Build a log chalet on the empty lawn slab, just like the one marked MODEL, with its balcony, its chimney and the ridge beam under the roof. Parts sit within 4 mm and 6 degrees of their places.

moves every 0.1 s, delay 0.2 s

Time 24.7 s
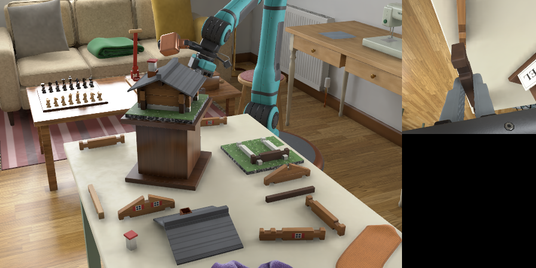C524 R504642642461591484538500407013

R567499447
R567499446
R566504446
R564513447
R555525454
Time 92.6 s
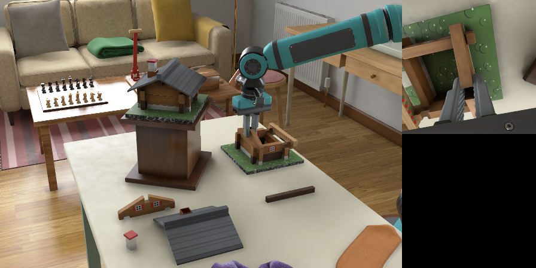C524 R541654586500600500407500463014

hold
hold
R501496500
R501484499
R501468499
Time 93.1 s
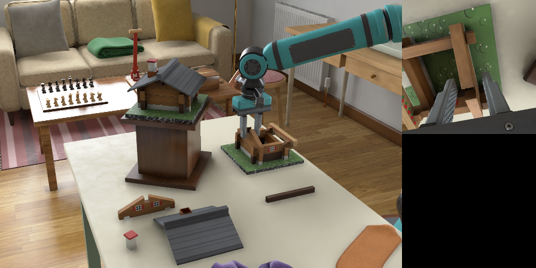C524 R541654586500600500407500463036

R500447499
R500431499500499500500
R498421497500498500500
R497418495500497500500
R494418492500495500500
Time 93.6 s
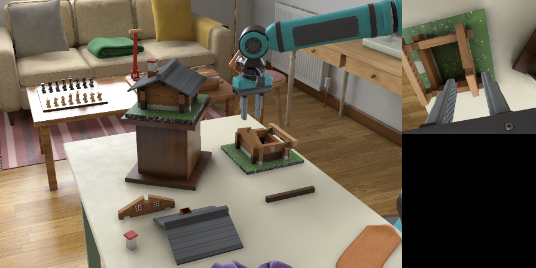C524 R540632586500600500408500462036

R490419488500493500500
R483423480500489500500
R475430472500484500500
R464450460500477500500
R454471450500470499500
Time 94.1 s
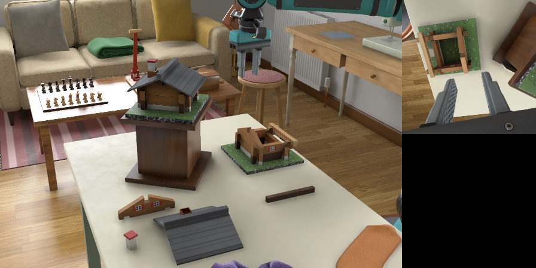C524 R534598580500600501413500450036

R447488443500466499500
R444496440499464500500
R443499439499464500500
R443500438499464500500
R443501438499464500500
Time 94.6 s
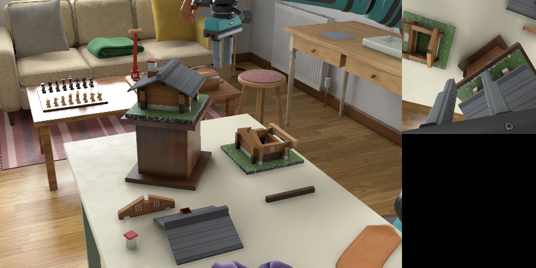C524 R512590557500600501447501415036

R443501438499464500500
R443501439499464500500
R444503440499464500500
R448516444499467500500
R454532450499470501500
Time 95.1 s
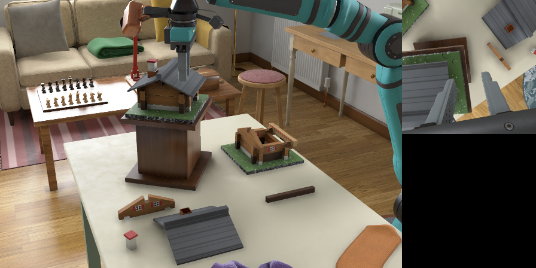C524 R484591529501600501504501400036

R465551461499477501500
R475565472499483500500
R484575482500489500500
R489580488500493500500
R493581493500496501500
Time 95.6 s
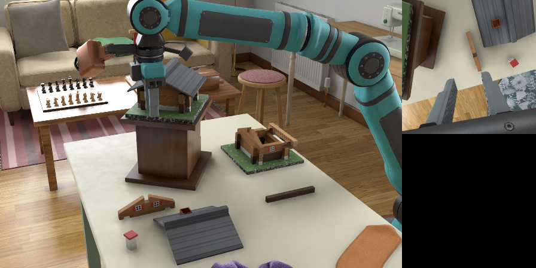C524 R470616514500600501533501406036

R496579496499497501500
R498572498
R499562499
R500546499
R501531500
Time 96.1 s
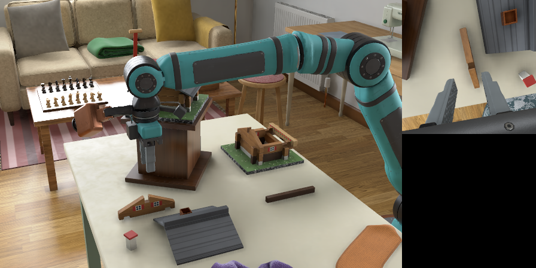C524 R468648513500600500536500407036

R501516500
hold
hold
hold
hold
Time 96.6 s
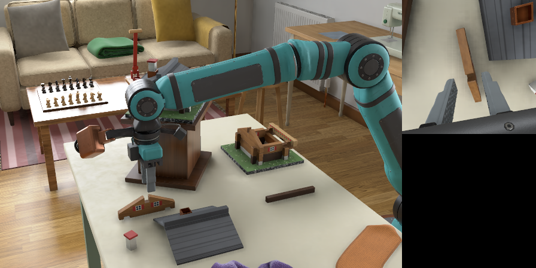C524 R468655513500600500536500407036

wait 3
R501498501
hold
hold
R498507499500499500500
R496516498
R495526498
R496529499
R498525499
R500518500
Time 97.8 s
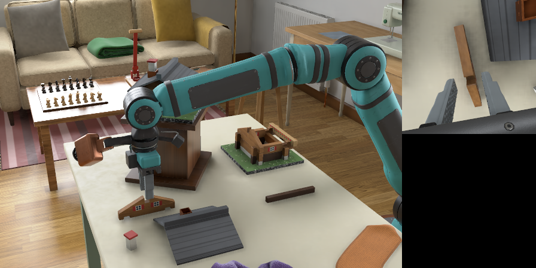C524 R467662512500600500537500407036

R501510500
hold
hold
hold
hold
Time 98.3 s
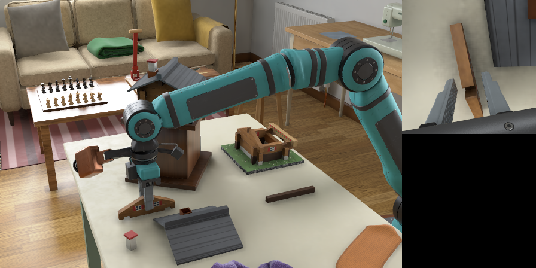C524 R466668512500600500537500407036

R500499500500500500464
hold
hold
R501498501
R501491501
R501478501
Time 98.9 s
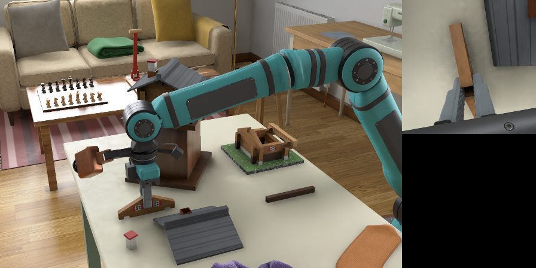C524 R466668512500600500537500407014

R503459501500499500500
R506441501500498500500
R515432504500495500500
R528430507500492500500
R544442512500486500500
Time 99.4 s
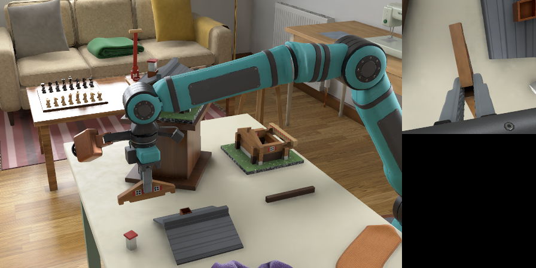C524 R468650512500600500540500408014

R559460515500481500500
R570478518500478500500
R575490520500476500500
R576496522500475499500
R576498525500475499500
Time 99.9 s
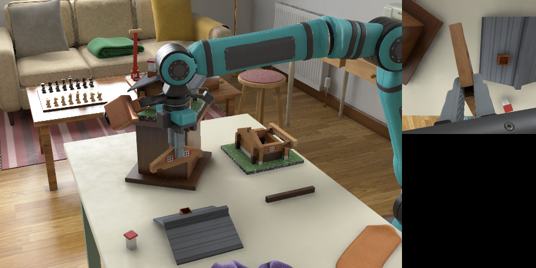C524 R496634519499600500566501425014

R574499529500474499500
R571499536500474499500
R567499543500473499500
R562499549500473500500
R556498555500472500500
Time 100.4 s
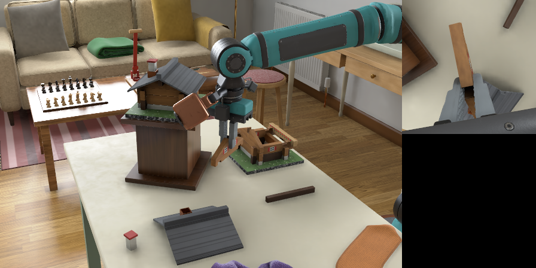C524 R525634532500600500589500454014

R550498561500473499500
R543498566501473499500
R537499570501474499500
R533499573501475500500
R530499574501475499500
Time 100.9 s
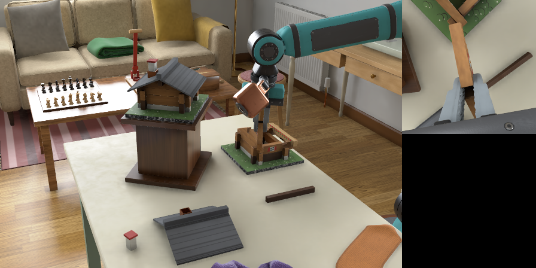C524 R548634561499600500600501498014

R529500573501476499500
R527503571501477499500
R523512560501481500500
R516523544501486500500
R510528526501492500500
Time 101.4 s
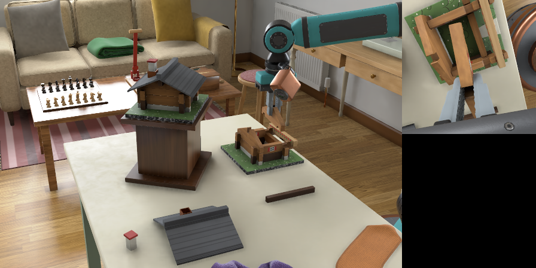C524 R559636588500600499595501530014

R504527513
R502519505
hold
R500502500500500500500
R500499500
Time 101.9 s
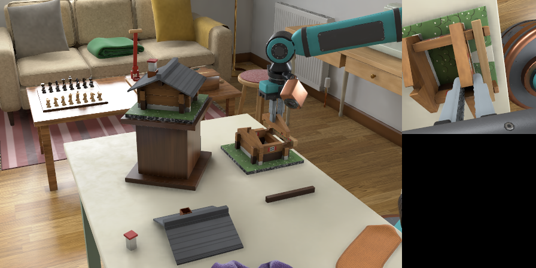C524 R562646595500600500593500537014

hold
hold
R501505500
R501512499
R501515499
R501514499
